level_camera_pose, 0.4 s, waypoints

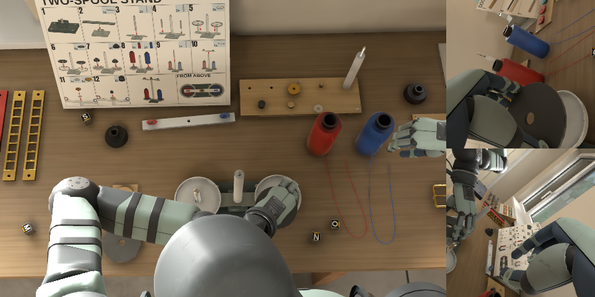R 305 863 312, -42 90 7, -89 -43 17, 7, tips 13 25 104, 13 53 106, 6 36 62, -9 33 55. L 103 1027 251, 0 97 24, -68 18 -71, 81, tips 13 12 103, 17 -84 106, 4 -82 105, -10 -79 102. Base. Camera 1935, -1 94 35, 100 1 0
R576716328458590507411457517007t500500500i500500500m500500500r500500500 L526757313500597524432518429081t500500500i500500500m500500500r500500500 B500500500

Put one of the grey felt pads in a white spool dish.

R577716328458591507411457517008m500501499 L529756323500600505471505404067t500491503i500503501m499504500r499501500
